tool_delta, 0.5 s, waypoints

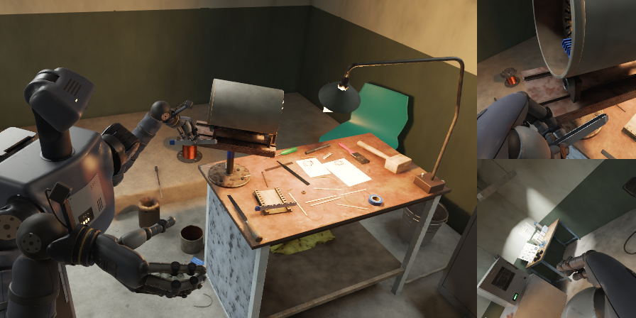R -55 491 497, 86 10 51, 50 10 -86, 96, tips 15 -12 123, 21 106 124, 4 106 125, -13 107 122, -28 104 102. L -109 844 1454, 51 86 -8, -10 -3 -99, 3, tips 16 -38 124, 21 -57 125, 4 -55 125, -12 -52 122, -27 -53 109. Base. Camera 1135, 4 54 84, 100 -7 0

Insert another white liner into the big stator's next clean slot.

R499500501 L466439408497497504497t498490497i500508497m500503498r500502499l500499500 B500500500
